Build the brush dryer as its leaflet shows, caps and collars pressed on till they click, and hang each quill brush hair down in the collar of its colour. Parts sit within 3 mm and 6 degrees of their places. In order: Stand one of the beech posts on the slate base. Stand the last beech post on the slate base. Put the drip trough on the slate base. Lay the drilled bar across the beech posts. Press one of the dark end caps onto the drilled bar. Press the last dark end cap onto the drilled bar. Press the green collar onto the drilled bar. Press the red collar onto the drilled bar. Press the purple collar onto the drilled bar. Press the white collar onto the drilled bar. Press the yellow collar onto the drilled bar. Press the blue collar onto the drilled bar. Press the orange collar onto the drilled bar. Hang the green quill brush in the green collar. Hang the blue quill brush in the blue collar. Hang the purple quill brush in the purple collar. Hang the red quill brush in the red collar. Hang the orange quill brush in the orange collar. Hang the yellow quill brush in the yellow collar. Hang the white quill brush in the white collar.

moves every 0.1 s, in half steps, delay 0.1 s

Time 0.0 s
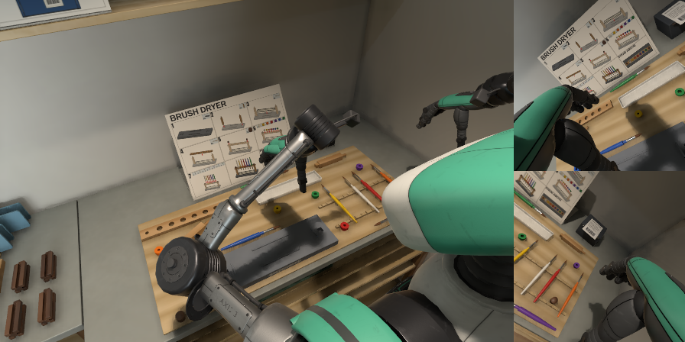C541 R613618414500600500453500588096t515488623i521606624m504606625r487607622l472604602e682576330 L514623387501600500547500412096t515512623i521394624m504394625r487393622l472396602e465618322

hold
R501492498e508510506 L501492498
R501478498e517514515 L501476498e508486497
R501464498502500501500e521506521 L501462498502500501500e512474495
R501462498e516494521 L501462498e511472492
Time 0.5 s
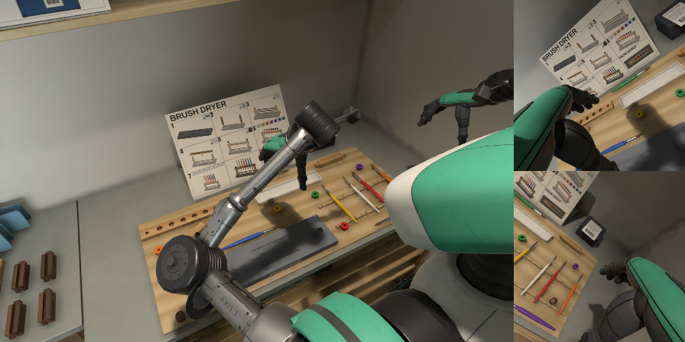C541 R613615414500600501453500588096t515488623i521606624m504606625r487607622l472604602e684578332 L514619387501600500547500412096t515512623i521394624m504394625r487393622l472396602e465617322

R500474500e511494519 L500478500500500500500e508482493
R499494502498500499500e504502515 L499496502498500499500
hold
hold
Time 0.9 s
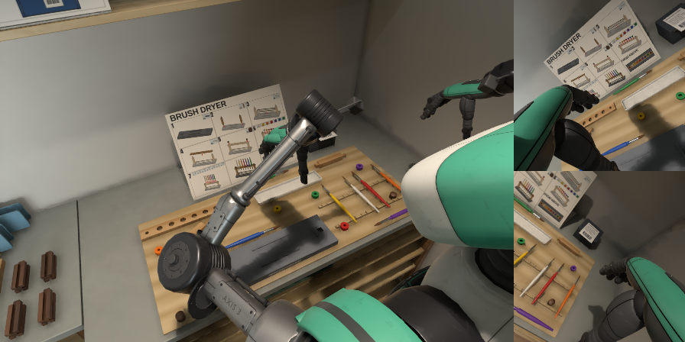C541 R614611414500600500453500588096t515488623i521606624m504606625r487607622l472604602e686577335 L514616387500600500547500412096t515512623i521394624m504394625r487393622l472396602e467613321

hold
hold
B500503499
B500512497
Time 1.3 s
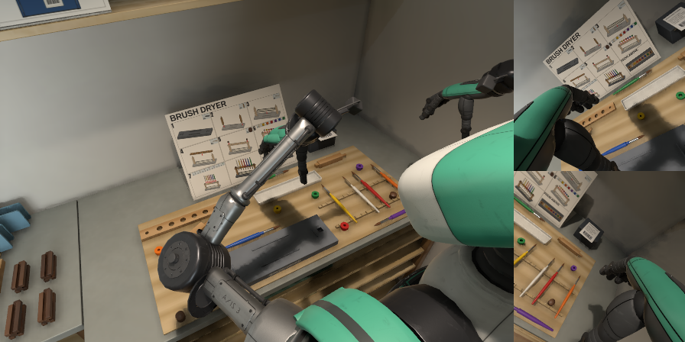C541 R613611414500600500453500588096t515488623i521606624m504606625r487607622l472604602e686578335 L514616387501600500547500412096t515512623i521394624m504394625r487393622l472396602e467613321

B499526494
B499539491
B499545490
B500542490
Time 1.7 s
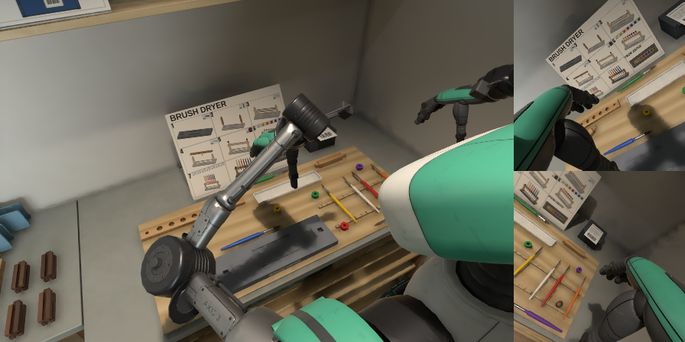C541 R606611408500600500454500589096t515488623i521606624m504606625r487607622l472604602e679578329 L506616383500600500545500411096t515512623i521394624m504394625r487393622l472396602e460613318

B500531493
B500515496
hold
hold
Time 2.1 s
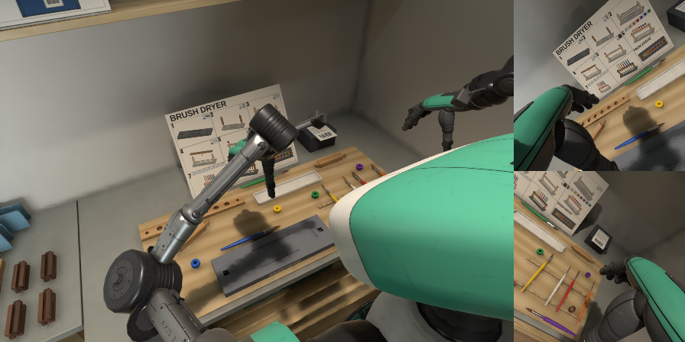C541 R597610401501600501456500590096t515488623i521606624m504606625r487607622l472604602e668578321 L496616378501600501544500410096t515512623i521394624m504394625r487393622l472396602e449613314

hold
hold
hold
hold
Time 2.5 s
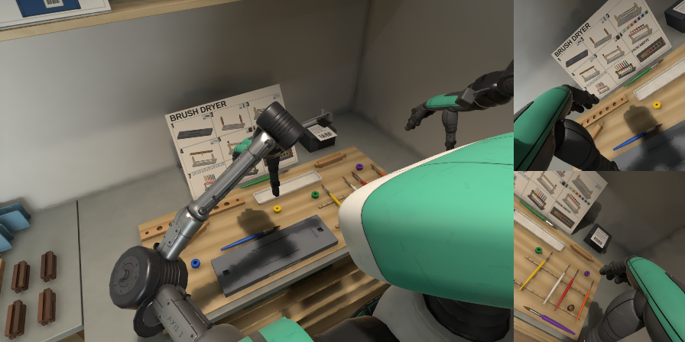C541 R598611402500600500456500590096t515488623i521606624m504606625r487607622l472604602e668578321 L498616379501600500544500410096t515512623i521394624m504394625r487393622l472396602e449613315

hold
hold
hold
hold
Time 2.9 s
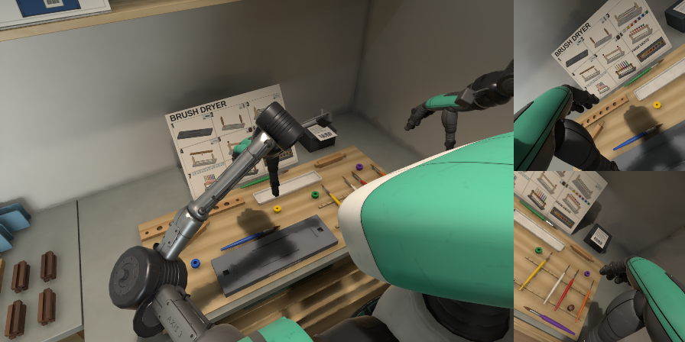C541 R599611402500600500456500590096t515488623i521606624m504606625r487607622l472604602e668578321 L498616379500600500544500410096t515512623i521394624m504394625r487393622l472396602e449613315

E501496
E504485
E506476
E506477
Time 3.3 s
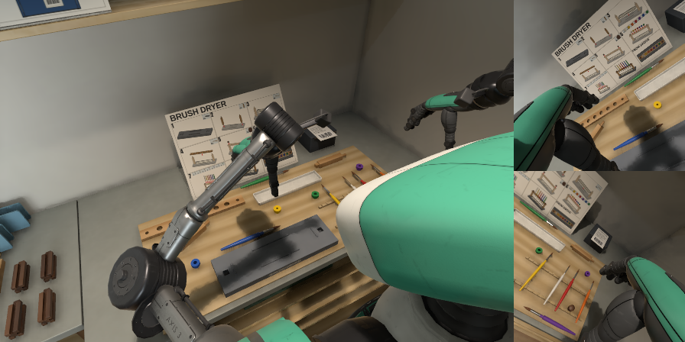C541 R598611402500600500456500590096t515488623i521606624m504606625r487607622l472604602e668578321 L498616379501600500544500410096t515512623i521394624m504394625r487393622l472396602e449613315

hold
hold
hold
hold
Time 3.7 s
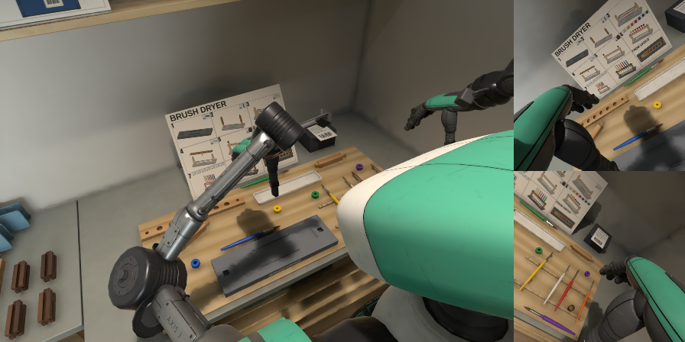C541 R599611402500600500456500590096t515488623i521606624m504606625r487607622l472604602e668578321 L498616379501600500544500410096t515512623i521394624m504394625r487393622l472396602e449613315

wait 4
Li501500500m501500500r500516501l500505502
Li502500500r500544493l502529507
Li502500500m502500500r502562465l506558491
Lr503548448l507558463
Lr502519457l505532455
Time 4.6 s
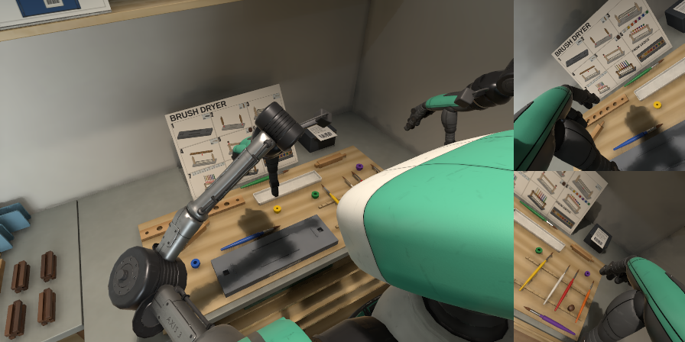C541 R599611402500600500456500590096t515488623i521606624m504606625r487607622l472604602e668578321 L498616379501600500544500410096t515512623i523395624m505394625r488439612l474428608e449613315

Lr501503481l501507470
Ll500500490
Lr500500498l501500498
Lr500500496l500500496
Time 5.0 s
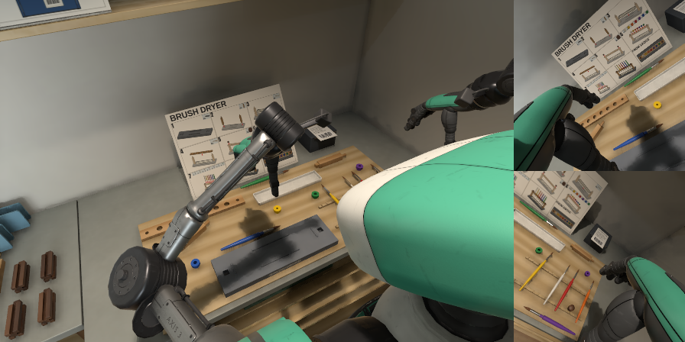C541 R599611402500600500456500590096t515488623i521606624m504606625r487607622l472604602e668578321 L498616379501600500544500410096t515512623i523394624m506394625r490460570l479462564e449613315

Ri501500500m501500500r500484501l500495502 Lr500500498l500500498
Ri502500500r500456492l502471507 Lr500500498l500500498
Ri502500500m502500500r502438465l506442491 Ll500500499
Rr503453448l507442463
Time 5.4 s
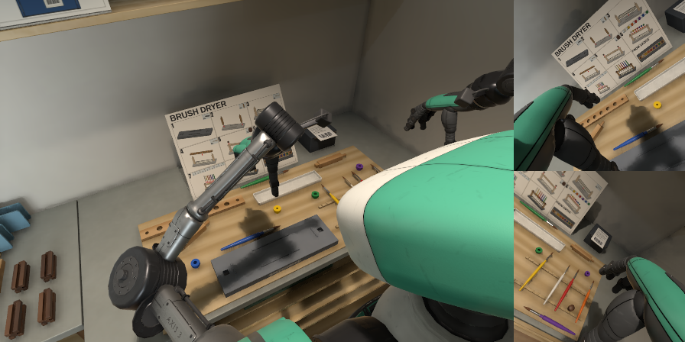C541 R599611402500600500456500590096t515488623i522605624m505606625r487574619l473585608e668578321 L498616379501600500544500410096t515512623i523394624m506394625r490460567l479461561e449613315

Rr502479458l505468455
Rl501493470
Rl500500490
R497500501r500500498l501500498 L498500499t500498500i501505501m500502500
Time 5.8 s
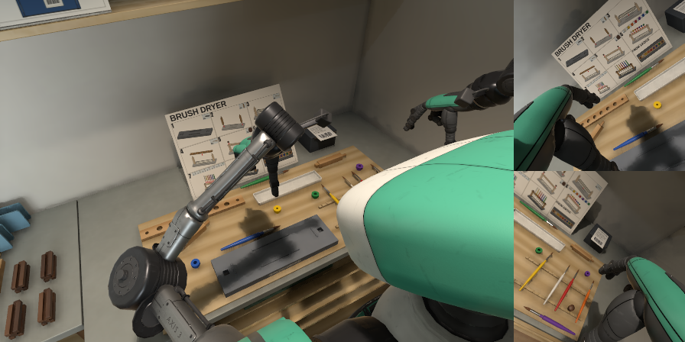C541 R599611402500600500456500590096t515488623i523606624m506606625r490540570l478539564e668578321 L498616379501600500544500410096t515512623i523394624m506394625r490460566l478461560e449613315

R477498507501492503500r500500498l501500498 L480518504498498504500t500493501i501510501m500507500e483494485
R449496513502482505500r500500498 L457542510497494505500t500489501i500514501m500512500e466484468
R431496520503472508500r500500498l500500498 L437562516496488509500t500486501i500512500m500512500e456474457
R424496523502468510500l500500498 L424570519494486513500t500488500i500511500m500512500e461474457
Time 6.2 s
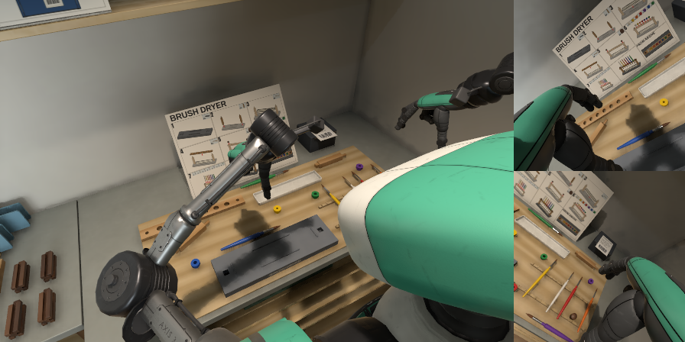C541 R592610404498600501449498586096t515488623i523606624m506606625r490540568l479539562e668579326 L492621380498600499546500411083t515503624i524407626m506403625r490460566l478461560e446612312

R426496524501466512500 L420574519491484514500t500490500i500511500m500512500e474492467
R430496522501466512500r500501499 L422576520491482514500t500488500i500512500m500512500e486510478
R432496521501466512500l500500499 L422578520490480515500t500487500i500512500m500512500e493518488
R434494522500466513500 L422576520490480515500t500489500i500507500m500512500
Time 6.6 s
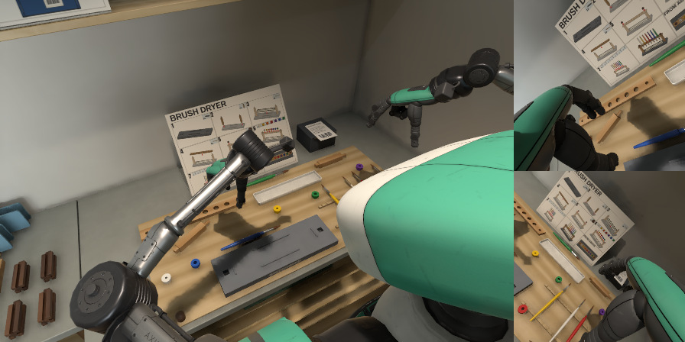C541 R577610408490600500430493571096t515488623i523606624m506606625r490540566l479539560e665591344 L476637384489599492557500418053t515489624i524422626m506418625r490460566l478461560e440610305

R433496523498466513500 L422580518489482514500t500490500i500506500m500505500
R431494522499466511500 L422578518489482514500t500498500m500505500
R427496523497466510500 L424580519489482514500t500497500m500503500
R422496523497466512500 L426582520489482514500t500497499i500503499m500503499r500500499l500500499
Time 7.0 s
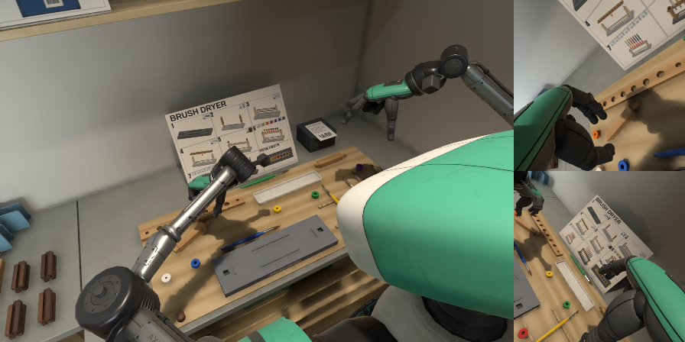C541 R562609413483598496416487552096t515488623i523606624m506606625r490540566l479539560e652608362 L459653387481596481567499426036t515479624i524429626m506427625r490460566l478461560e440614304

R427496523497470510500 L429584519489484513500t500499500i500501500m500501500
R438496519498476508500 L434586517490484511500t500498500i500502500m500502500e521520517
R461496512500486504500 L452580512491488509500t500492498i499504499m500504499r500500498l501499498e521518517
L473570505495492506500t500499500i500499500m501500500r500500501l501500500e520520514
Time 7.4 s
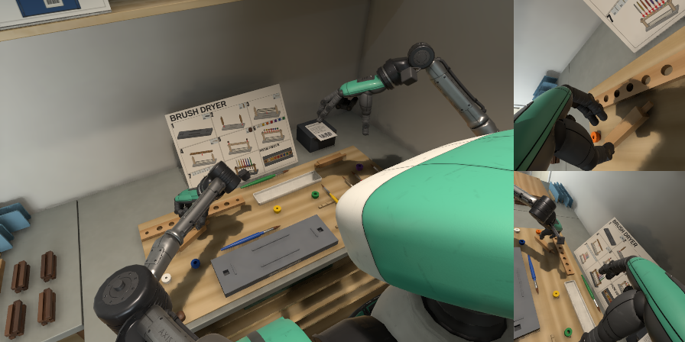C541 R548608417478597489408483535096t515488623i523606624m506606625r490540566l479539560e636615374 L444670390476592471576499435031t515477624i524431625m506430625r490460566l478461559e444618307

R498500499 L491546500m500499500r500500501
Lt500504501m500498501
R501500498 L502502501
hold
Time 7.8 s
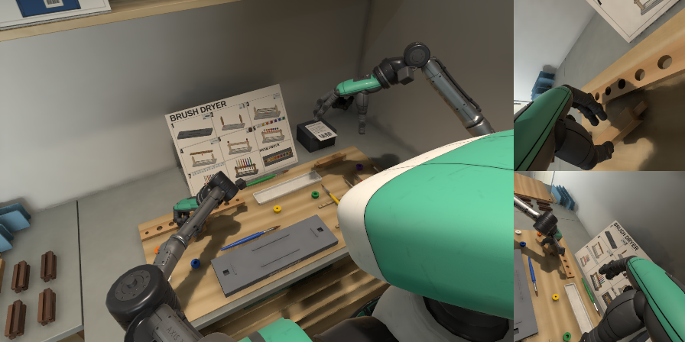C541 R547608417478597489408483534096t515488623i523606624m506606625r490540566l479539560e634615375 L442678391475592469577499436031t515476624i524430625m506430625r490460566l479461559e447621309

L500500500
L501510498
L504520497
L504526497
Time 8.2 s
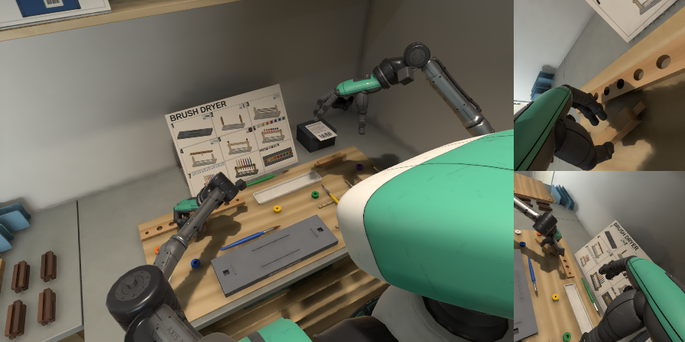C541 R547608417478597489408483534096t515488623i523606624m506606625r490540566l479539560e634615375 L442680391475592469577499436031t515476624i524430625m506430625r490460566l479461559e447622309

L501524498
L500516500
hold
hold
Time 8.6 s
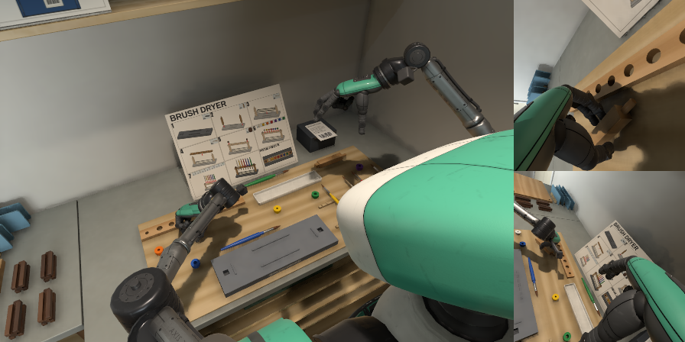C541 R547608417478597489408483534096t515488623i523606624m506606625r490540566l479539560e634615375 L443684390475592469577500436031t515476624i524430625m506430625r490460566l479461559e447624309

hold
Lt500496500i500504500m500505500
Lt500495500i500505500
Lm500505500
Lt500496500i500505500m500505500
Lt500496500i500505500m500505500
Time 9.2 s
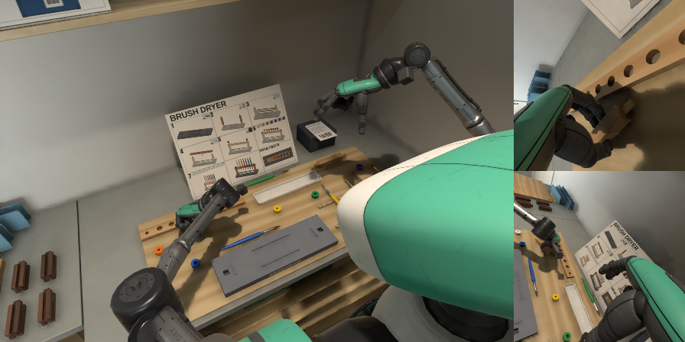C541 R547608417478597489408483534096t515488623i523606624m506606625r490540566l479539560e634615375 L443684391475592469577500436023t515472624i524434625m506434625r490460566l479461559e448624309

Li500505500m500506500
L501492498t500498499i500502499m500502499
L501474498503502499500t501487496i499506498m500506497r500500498l500499499
L509454500507502495500t502476491i498510496m499510494r500500497l500500497
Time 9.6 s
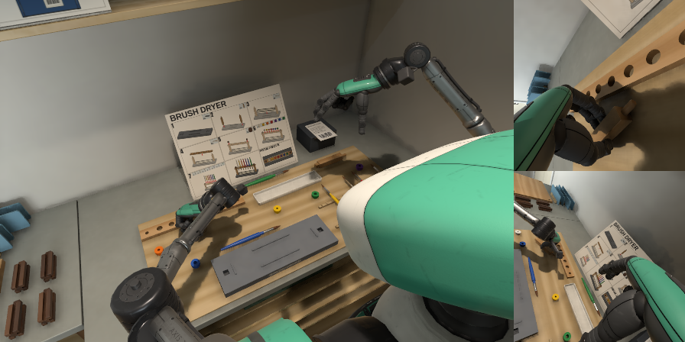C541 R547608417478597489408483534096t515488623i523606624m506606625r490540566l479539560e634615375 L443683390475592469577500436019t515472625i524438626m506438626r490460566l479461559e447624309

L534444499511502487500t502477492
L563446497515504478500t502480494i499509497m499509496r500500497l501500497
L585456499519506474500i499510497m500510496r500500497e485494484
L594464499523508471500t502477492i499511496m500511495l501499498e487500485
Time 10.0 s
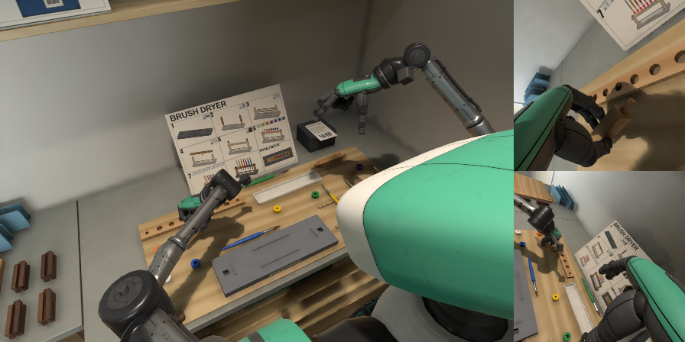C541 R547608417478597489408483534096t515488623i523606624m506606625r490540566l479539560e634615375 L450674391482595476576498434016t515470624i523438625m506438625r490460563l479461556e444622306

L594470499524508469500t502474491i498513496m500513495r500500497l500500498e490508484
L588476498523508467500t502473489m499513494l500500498e493514483
L585480499521506466500r500499497l500500498e495516482
L583482498521506466500i498514495m499514494l500499498e497518483
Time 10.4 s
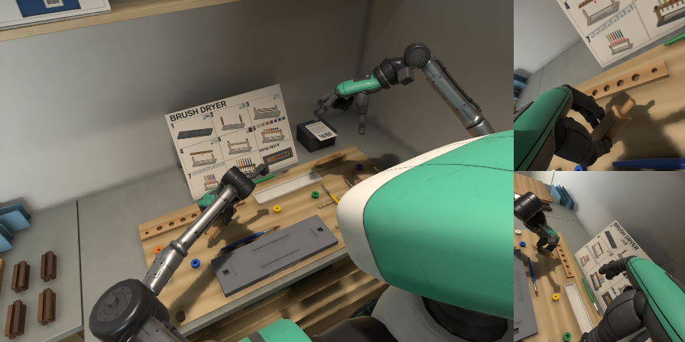C541 R547608417478597489408483534096t515488623i523606624m506606625r490540566l479539560e634616375 L470667391502600493571494430016t515469624i523438625m506438625r490460559l479461554e442623303

L583484498521508466500t502476491i498513495m500513494e499520484
L580486499522508468500t502481493i499511496m500511495r499499498l500499499e499522484
L580486501522508468500l500499499
L580488501521508466500t501482494i499510497m500510496r500499499
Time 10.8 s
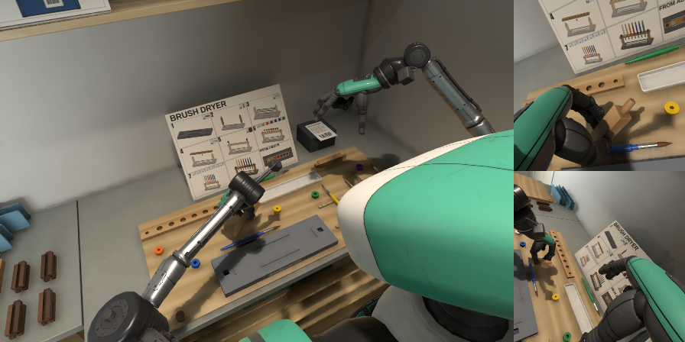C541 R547608417478597489408483534096t515488623i523606624m506606625r490540566l479539560e634616375 L487664391525597507565489425016t515469624i523438625m506438625r490459557l479459552e442627299

L582488500519508465500t502478493i498510497m500511496r500498499
L585488499519508465500t502476491i498512496m500512495
L587490500519508465500t502481494i499509497m499510496l500499500
L589492501519506465500t502479492i499511496m499511495e518534495
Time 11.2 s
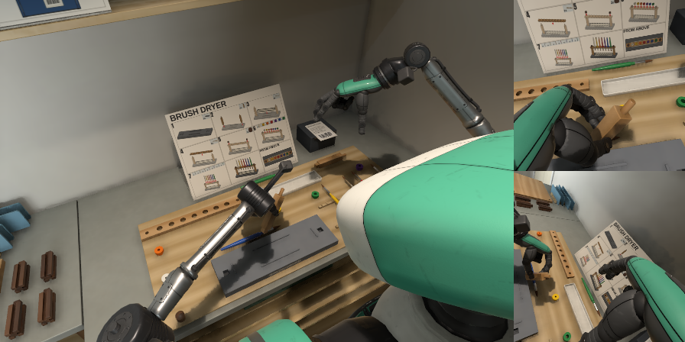C541 R547608417478597489408483534096t515488623i523606624m506606625r490540566l479539560e634616375 L505661392548586518558485420016t515469624i523438625m507438625r490457556l478459551e443633297

L595494501519506465500t502479493e523536498
L599498501518508467500t502480493e530540501
L599504501516508468500t502477492m499512495
L584514501513506473500t503474490i498512496m499513494
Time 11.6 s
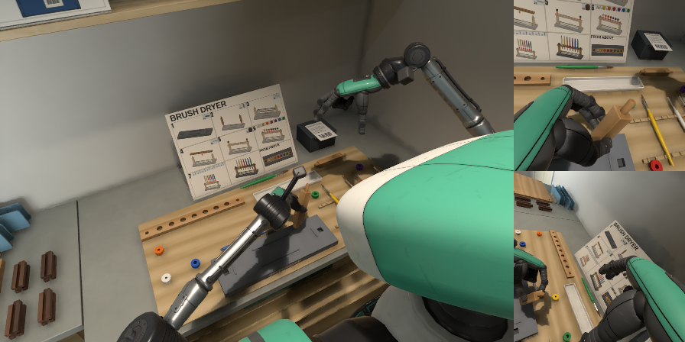C541 R547608417478597489408483534096t515488623i523606624m506606625r490540566l479539560e634616375 L525659392568569525549483415016t515469624i524438625m506438625r490457556l478458551e448640297

L555526500509502482500t503473490i498513496m499514494
L527530500505502489500
L510520498t502475490m500513494
Lt502482494i498509497m500510496
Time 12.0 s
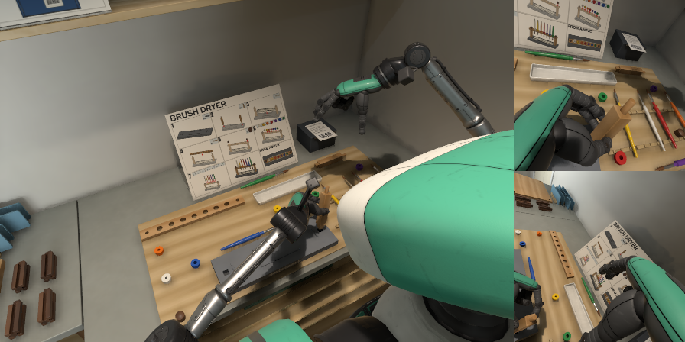C541 R547608417478597489408483534096t515488623i523606624m506606625r490540566l479539560e634616375 L539663393578557527544482412016t515469624i524438625m506438625r490457556l478458551e455648296

hold
hold
L496500500
L494502499
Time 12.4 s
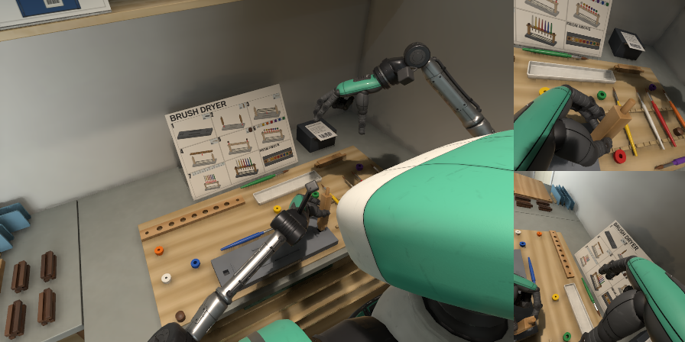C541 R547608417478597489408483534096t515488623i523606624m506606625r490540566l479539560e634616375 L539664392578556527544482412016t515469624i523438625m506438625r490457556l478458551e455648295

L496506498
L499508497
L500506500
L500504500
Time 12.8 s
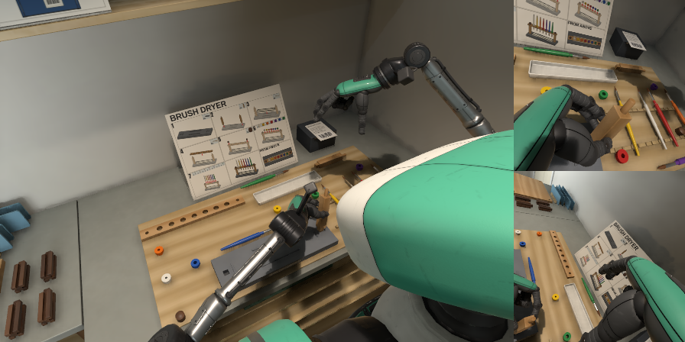C541 R547608417478597489408483534096t515488623i523606624m506606625r490540566l479539560e634616375 L538665392578556527544482412016t515469624i523438625m506438625r490457556l478458551e454649295

L503502504
L504502506
L503500508
L502500505503500499500
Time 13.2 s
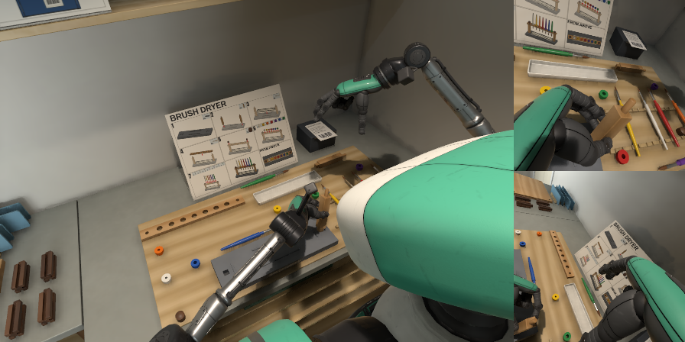C541 R547608417478597489408483534096t515488623i523606624m506606625r490540566l479539560e634616375 L538665393578556527544482412016t516469624i523437625m506438625r490457556l478458551e455649295

L498502499508500497500
L495506491514500494500
L492510480524498492500
L491512473532500489500t500480493i499511496
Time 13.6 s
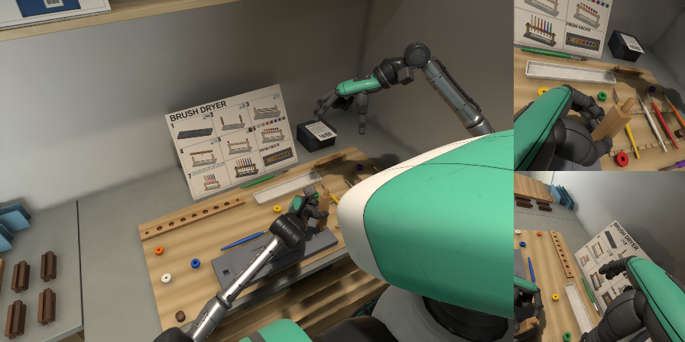C541 R547608417478597489408483534096t515488623i523606624m506606625r490540566l479539560e634616375 L538666393579553530543485411016t516469624i523437625m506438625r490457556l478458551e455650293

L492514476529500490500
L495516482521500493500t500477492i499512496m499511495e505522453
L498510490512500494500t501479493i499510497m500510496
Lt501477492i499511496m500511495
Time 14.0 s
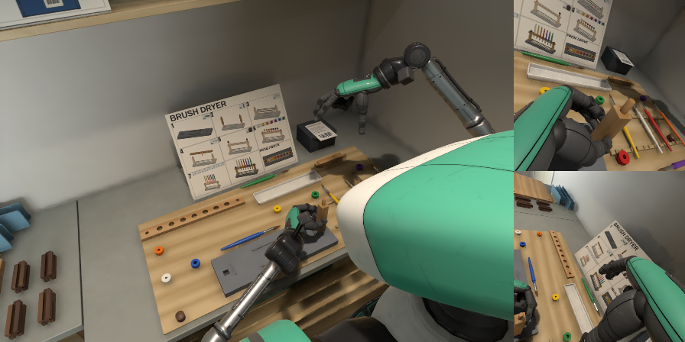C541 R547608417478597489408483534096t515488623i523606624m506606625r490540566l479539560e634616375 L537668389582541539543499410016t515469624i524438625m506438625r490457556l478458551e456656281

Lt501475490i498513495m499513494
Lt502473490
R501502503t500503501i500494501m500497500 Lt501480493i498510497m499510496
R506522520498506499500t500508501i500489501m500492500 L500502500t500493498i500503499m501503499
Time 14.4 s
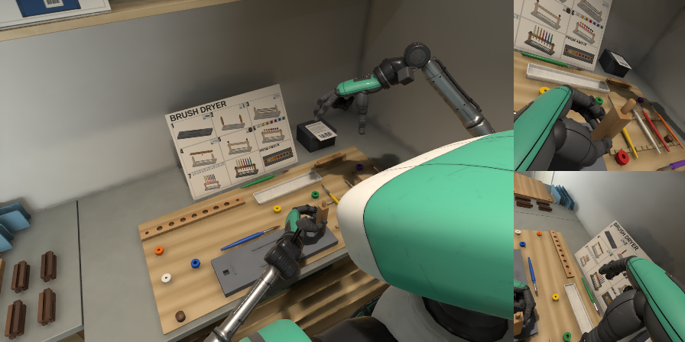C541 R547608417478597489408483534096t515488623i523605624m506606625r490540566l479539560e634616375 L537668389583539539543501410016t515469624i524438625m506438625r490457556l478458551e456657280

R510544543494512499500t500512501i501486501m500488500 L500500500t500501500i500499500m501499500
R515564561492518498500t500512500i501488500m500488500 Lt500501500i500499500m501499500
R517572570492522498500t500511500i500489500m500488500 L497498501t500502500i500498500m500498500
R518576573492526498500t500512500i500489500m500488500 L486492493t500502500i500498500m500498500
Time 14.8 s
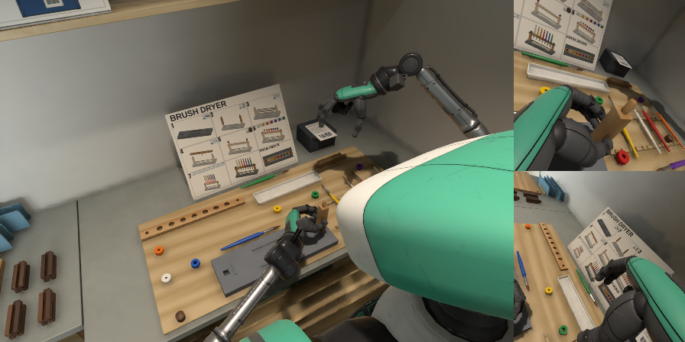C541 R550618426478597487411485543075t515501624i524589626m506593625r490540566l479539560e634618374 L537668389583540539543500410020t516472624i524436625m507436626r490457556l478458551e456657280

R516576572491526500500t500514500i500488500m500488500 L469482485501500503500t500505500i500495500m500493500r500501501l500501501
R517576570489528499500t500512500i500488500m500488500e494512499 L445466476498506508500t500506500i500494500m500493500r500501502l501502504
R517576570489530499500t500511500i500495500m500488500 L427452467497512516500t500504500r500502506l500501503
R518576573489532499500t500508500i500494500m500495500 L415440464496516522500r500501504l501502505
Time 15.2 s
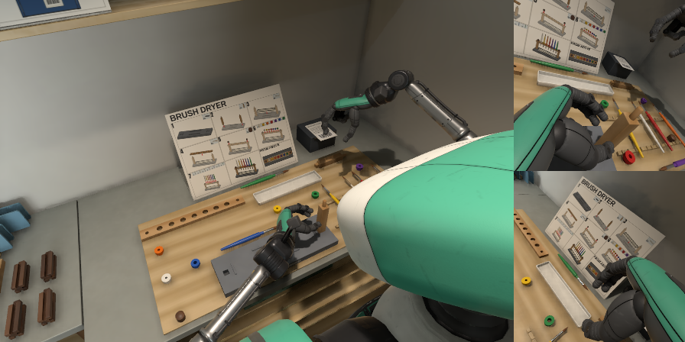C541 R553634441476596484421490560045t515516624i524574626m506577625r490540566l479539560e633621374 L529664385582543537541501409032t515477624i524431625m507429626r490458557l478459553e450652278

R516578572488530501500t500502500i500497500m500495500 L415436464494520526500m499500499r500501507l500500503
R517578570490530502500t500503500 L415432465495522529500i499499500r500501505l500500503e425360475
R519578571492530503500t500505499i500497499m500496499 L416432466496522531500r500501503l500500502e443368466
R518578569492530503500t500501500i500499500m500499500 L417434465498524532500r500500502
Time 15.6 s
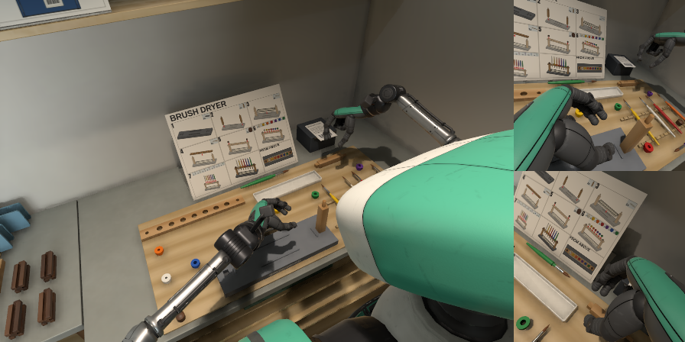C541 R557650455471594482435495576034t515522624i524571626m506571625r490540566l479539560e628624375 L511652377576559526528505404033t515478624i524429625m506429625r490460565l478460557e432628273

R516580568491528505500t500501500 L422434464498524532500r500500501
R515582565492526503500t500499500i500501500 L423436467498524532500l501500501
R514584558494524504500 L425436466500524531500
R510574540496518503500 L425436466502526532500
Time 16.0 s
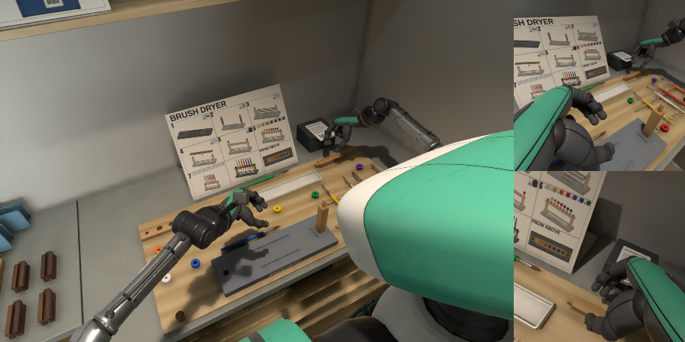C541 R560667469466592481450499587032t515524624i524570625m506570625r490540566l479539560e618627378 L495640370564575514512509401034t515478624i523428625m506429625r490460566l479460559e427609264

R504562520497512501500 L425436466504524533500l500501501
R501532507 L423436465504524533500
R499512502 L422436464505524531500
L419436465506524529500
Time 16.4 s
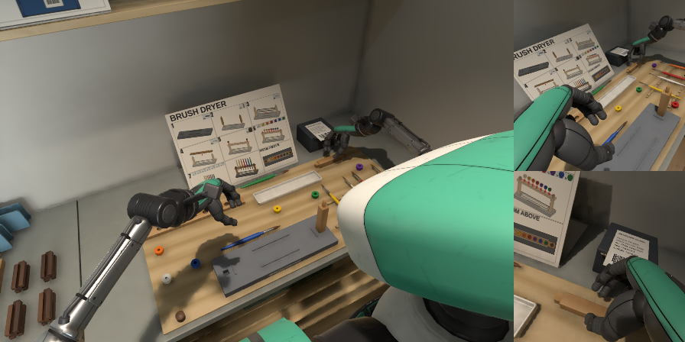C541 R561677472463591482457500590032t515523624i524570625m506569625r490540566l479539560e611628379 L479628363547588508494513401034t515478624i523428625m506429625r490460566l479461560e427603256

L418436467508522530500
Rm500502500 L416434466508520529500
R499502502m500503500 L417436465508520526500
L428446470506516520500
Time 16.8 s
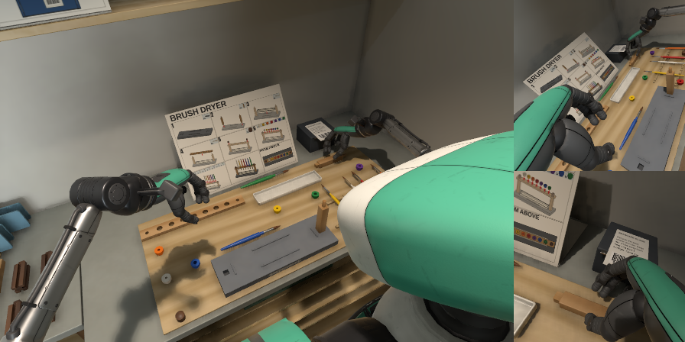C541 R561677472463592483457499590031t515523624i524570625m506568625r490540566l479539560e611628379 L461615355530595508477516404034t515478624i523428625m506429625r490460566l479461560e428600250

Rm500504500 L444458478505512513500
L469476490
Rm500505501 L489492499501502503500
L499500502
